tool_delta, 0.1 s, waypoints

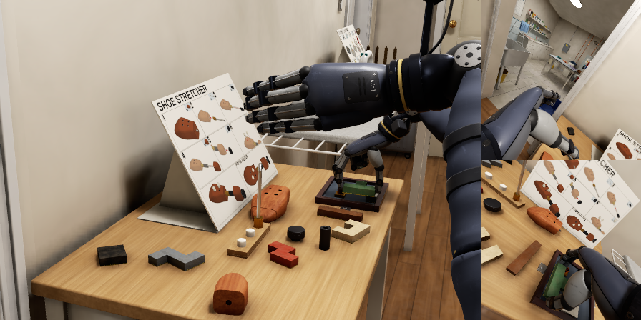R 285 465 1319, 1 100 1, -94 0 35, 68, tips 15 3 125, 24 86 125, 6 86 125, -10 42 56, -22 42 51. L 69 148 756, -46 36 81, 88 7 47, 96, tips 15 12 123, 21 -106 124, 4 -106 125, -13 -107 122, -28 -104 102. Base. Camera 518, 1 30 95, 100 -2 0

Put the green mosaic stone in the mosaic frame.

R500500501499499501486t501531497i499483499m500486497r500500500l500500500 B501500500
